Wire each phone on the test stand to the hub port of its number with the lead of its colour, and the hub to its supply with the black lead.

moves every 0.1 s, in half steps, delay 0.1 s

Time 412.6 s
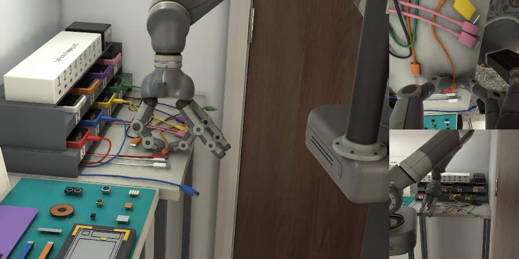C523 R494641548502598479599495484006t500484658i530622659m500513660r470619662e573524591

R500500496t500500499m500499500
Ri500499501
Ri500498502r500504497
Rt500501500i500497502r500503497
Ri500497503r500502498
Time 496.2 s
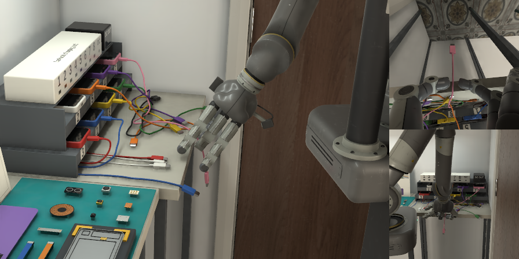C523 R512647571444583499484488402016t500479658i530622659m500519660r470624657e593501573

R500500500
hold
hold
hold
Rt500505500i500502498m500495500
R501500502
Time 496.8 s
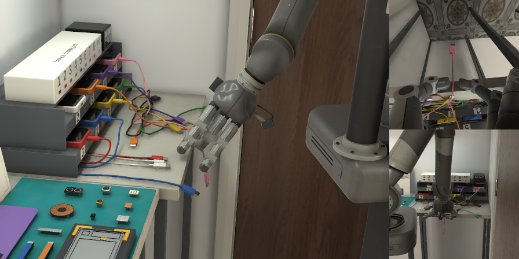C523 R512647571444583499484488402015t500480658i530622659m500518660r470624657e593500573

Rm500495500
Rt500504500i500503497m500495500
Rt500503500m500495500
Rt500504500m500495500
Rt500504500m500495500
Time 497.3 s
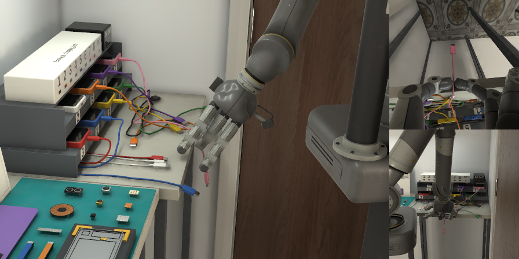C523 R512647571444583499484488402001t500486658i530621660m500510660r470624657e593501573

Rt500504500
Rt500505500m500495500
R500498500t500505499m500494499
R499492494500498496500t500501499m500498499
R497486488497496492500t500507495i500502498m500489493r500497502
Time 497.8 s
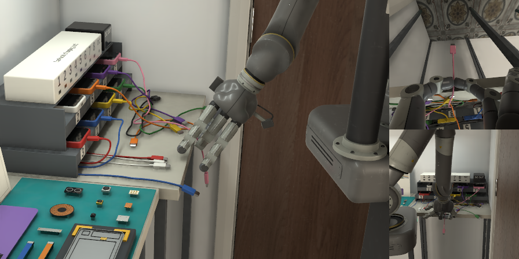C523 R512647571445584499484488402000t500488660i530621660m500508662r470624657e593500572

R498478482496496490500t500512491i500498501m500481487r500493506
R498474478494496487500t500517488i500495504m500475482r500493506
R494472471495494484500t500516489i500493505r500492506
R490474466494492483500i500495504m500476483r500492506
R487476461494490483500i500497502r500492506
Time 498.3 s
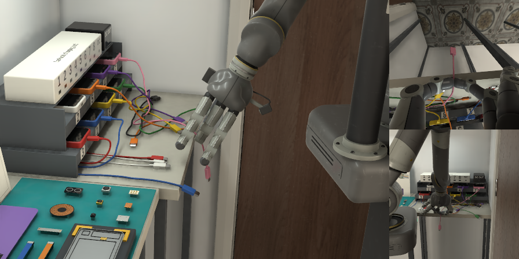C523 R511640563457590493487486402000t500489659i530610669m500507661r470614665e598497568

R484478460494490483500i500499500r500492505
R475480464494490483500i500499501r500492505
R465482470494490480500i500496502r500492505
R458484482494490480500i500494503r500492505
R451486490497490481500i500496502
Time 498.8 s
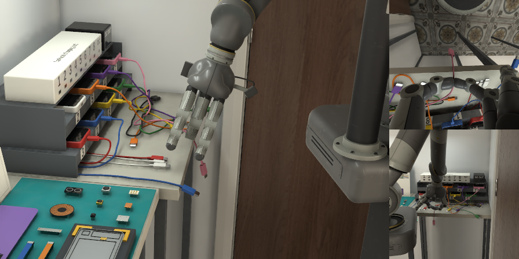C523 R504635555474595485494483402000t500489659i530605672m500507661r470603673e592499569

R451492498498492482500i500495503r500496502
R449496501499494484500i500494503
R449500506498494485500i500495502
R449502506499494487500r500499500
R452508506500496488500i500497501r500498500
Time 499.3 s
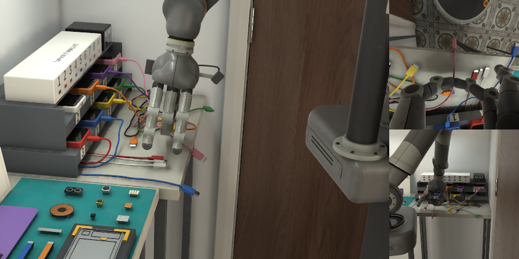C523 R490634555490598482498482402000t500489659i530598675m500507661r470598675e576508575

R454510505501496490500i500497501r500498501
R457510506502496492500r500497501
R464510506500496493500i500498501
R472508504501498494500
R481506503501498497500
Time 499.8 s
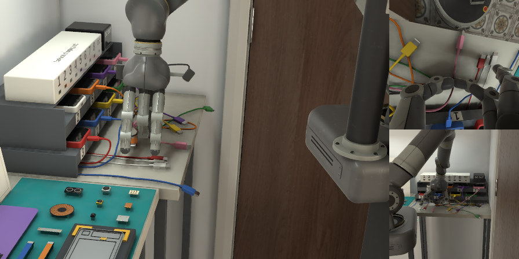C523 R480637556499598483500483402000t500489659i530595676m500507661r470594676e564516576

R488504500
R496502500500500500500
hold
hold
hold
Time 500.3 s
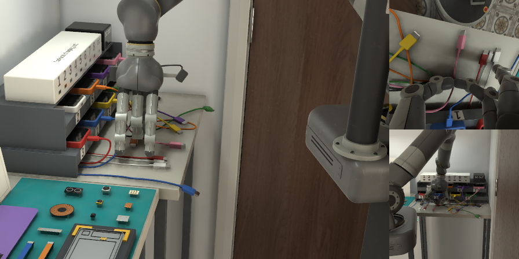C523 R478637556500598483500483402000t500489659i530595676m500507661r470594676e562517576

hold
hold
hold
R501502502
R500504500t500511492i500507497m500483488r500507497
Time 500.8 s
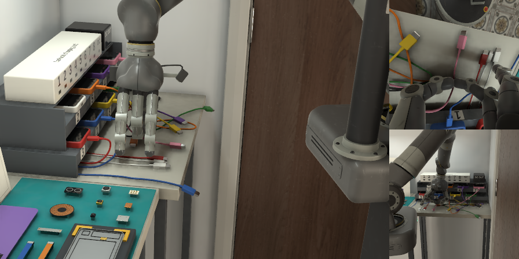C523 R478637556500598483500483402000t500489659i530595676m500507661r470594676e562518576

R500504500t500499497i500519490m500498495r500517491
Rt500491499i500522486m500510499r500526484
Rt500489500i500520486m500513500
R503496501501500502500t500489500i500513490m500513501r500515489
R509478499503500508500t500495500i500509493m500506501r500507494
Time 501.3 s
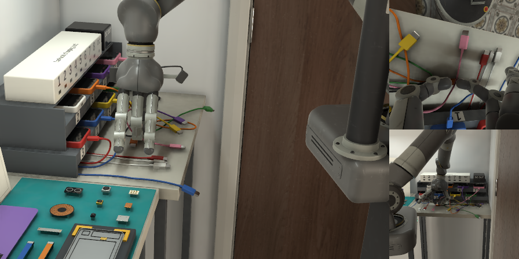C523 R478638557500599483500483401016t500480658i530620661m500518660r470621660e562517576

R515458498504504514500i500505496
R525444498504520518500m500499500r500502498
R536442501504540518500
R544446503503566512500
R546454506499588506500r500503497
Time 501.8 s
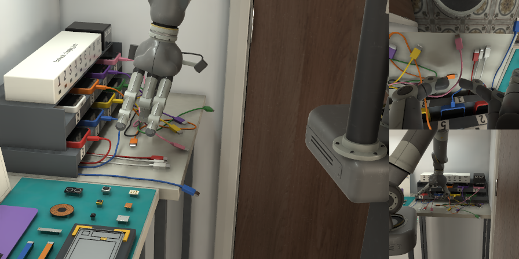C523 R486624557481598491472486405019t500478657i530625657m500520660r470622659e580500565

R546462509497598502500
R545466512494600499500
R543470516490600495500
R538476519487600494500
R534486521485600495500
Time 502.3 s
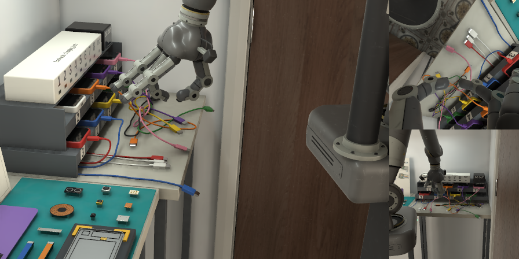C523 R497615561480598503406482470019t500478657i530625657m500520660r470622659e590489544

R532492520485598495500
R526498519491592494500
R520504516497584492500
R515508512500580493500
R510512512501580490500
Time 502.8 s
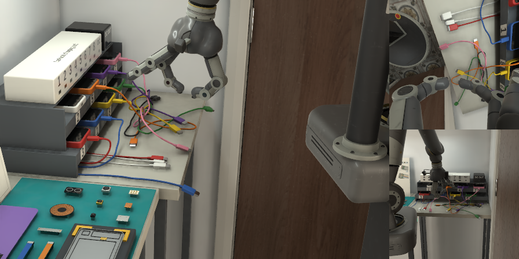C523 R504615566491599509417487554019t500478657i530625657m500520660r470622659e589489540

R509516514501580487500
R504522514500588486500
R501526513500596486500
R495532515500600488500
R490534514498600489500
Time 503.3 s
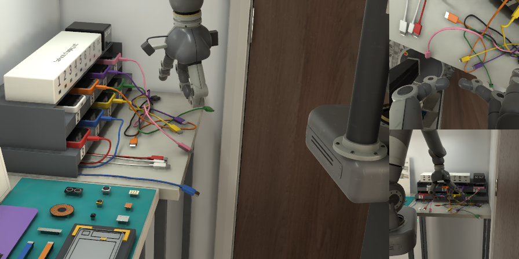C523 R505621570512599508487494599019t500478657i530625657m500520660r470622659e575495546

R489534512497596492500
R490532511499588494500
R491528508497574495500
R493522507495560496500
R494518506496546498500
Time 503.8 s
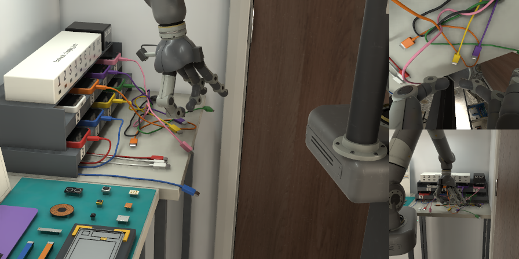C523 R503630572519598492561495579019t500478657i530625657m500520660r470622659e564502552

R496512505499532498500
R498506501500516500500
hold
hold
hold
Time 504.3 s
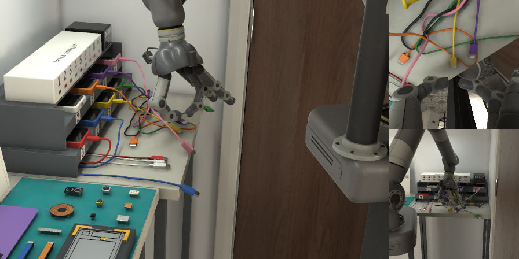C523 R502631573518598488572495569019t500478657i530625657m500520660r470622659e563503553

hold
hold
hold
hold
hold
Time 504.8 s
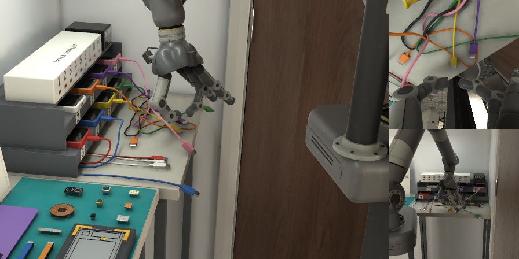C523 R502631573518598488572495569019t500478657i530625657m500520660r470622659e563503553

hold
hold
hold
hold
hold
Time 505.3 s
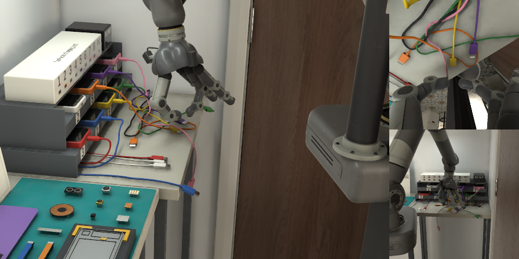C523 R502631573518598488572495569019t500478657i530625657m500520660r470622659e563503553

hold
hold
hold
hold
hold
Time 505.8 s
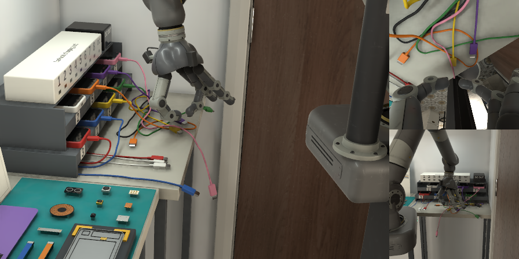C523 R502631573518598488572495569019t500478657i530625657m500520660r470622659e563503553

hold
hold
hold
hold
hold
